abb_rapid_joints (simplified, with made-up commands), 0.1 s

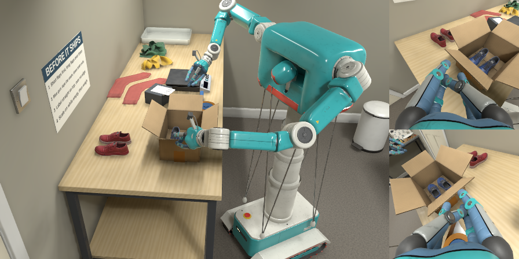R joints 7 100 -40 135 -34 -18 -92, 405 -337 217, 80 44 -42, -11 -58 -81, 0, tips 0 21 112, 18 0 131, 0 25 130, -18 0 130. L joints 56 22 -21 52 92 -64 76, 649 85 222, 27 -86 -43, -52 -51 69, 0, tips 0 -19 113, 18 0 131, 0 -23 130, -18 0 130. Torso joints 506. Base. Camera 1095 1098 997, -37 -74 -56, -90 44 1
T_ROB_R: MoveAbsJ [6.9,100.3,-40.4,135.3,-34.0,-18.2,-92.4], v10, fine, tool0;
T_ROB_R: g_MoveTo 0.0;
T_ROB_R: Set_thumb [0.0,21.2,111.8];
T_ROB_R: Set_index [18.0,0.0,130.5];
T_ROB_R: Set_middle [0.0,24.9,130.5];
T_ROB_R: Set_ring [-18.0,0.0,130.4];
T_ROB_L: MoveAbsJ [56.2,21.6,-20.6,51.7,92.2,-64.5,75.7], v10, fine, tool0;
T_ROB_L: g_MoveTo 0.0;
T_ROB_L: Set_thumb [0.0,-18.8,113.3];
T_ROB_L: Set_index [17.8,0.0,130.5];
T_ROB_L: Set_middle [0.0,-22.9,130.4];
T_ROB_L: Set_ring [-18.0,0.0,130.3];
Set_torso [506.3];
Set_base [0.0,0.0,0.0];

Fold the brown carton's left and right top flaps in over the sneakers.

T_ROB_R: MoveAbsJ [6.2,100.3,-39.8,135.3,-35.4,-18.3,-91.4], v30, fine, tool0;
T_ROB_R: Set_thumb [0.0,23.2,109.7];
T_ROB_R: Set_index [17.9,0.0,130.5];
T_ROB_R: Set_middle [0.0,21.3,130.1];
T_ROB_R: Set_ring [-17.7,0.0,130.5];
T_ROB_L: MoveAbsJ [56.1,21.6,-20.6,52.0,92.1,-64.4,75.9], v20, fine, tool0;
T_ROB_L: Set_thumb [0.0,-21.0,111.2];
T_ROB_L: Set_index [18.0,0.0,130.3];
T_ROB_L: Set_middle [0.0,-19.5,130.4];
Set_base [-0.1,0.0,0.0];
